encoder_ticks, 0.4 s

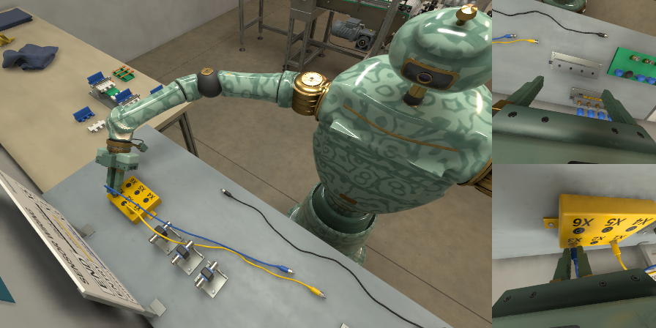R joints 98 72 -89 57 139 -58 -33, 634 -583 913, 67 24 -70, -34 94 0, 12. L joints 136 37 -99 83 163 -131 95, 539 221 1113, 0 0 -100, 0 100 0, 110. Torso joints 221. Base. Camera 682 -21 1531, -47 -38 -79, -61 79 -2
3159,2872,1030,2702,3628,1384,1675,12,3599,2466,922,2989,3899,555,3127,110,221,0,0,2048

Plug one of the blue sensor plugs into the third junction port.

3160,2870,1031,2696,3629,1379,1676,29,3598,2466,922,2988,3897,555,3127,110,221,0,0,2048
